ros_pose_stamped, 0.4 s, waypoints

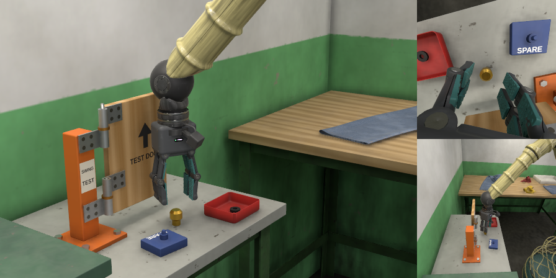R 754 -5 75, -1 0 -100, 43 90 0, 52. Camera -120 894 555, 63 -72 -28, -76 -65 -1
pose: {position: {x: 0.7537, y: -0.0047, z: 0.0751}, orientation: {x: -0.223, y: -0.975, z: 0.000, w: 0.005}}
gripper: {position: 0.0523}

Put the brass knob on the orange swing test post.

pose: {position: {x: 0.7538, y: -0.0047, z: 0.0709}, orientation: {x: -0.219, y: -0.976, z: 0.002, w: 0.002}}
